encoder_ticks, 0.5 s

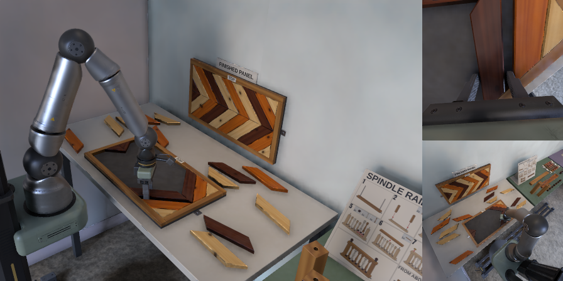R joints 4 16 -23 139 13 26 8, 337 -144 18, 1 -2 -100, -72 -69 1, 53. Torso joints 451. Base. Camera -322 -1102 888, 62 62 -49, 73 -68 6
2089,2235,1782,3629,2196,2338,2143,53,451,0,0,2048

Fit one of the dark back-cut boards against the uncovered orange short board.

1988,2267,1695,3582,2058,2415,2287,53,451,0,0,2048
